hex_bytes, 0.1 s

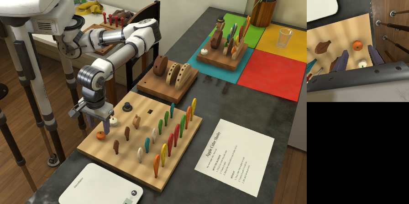R -180 764 684, 0 100 0, -88 0 48, 54. Base. Camera 844, 1 68 73, 100 -2 0

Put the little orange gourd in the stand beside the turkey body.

8007FF86380E7FD7FF812800800800
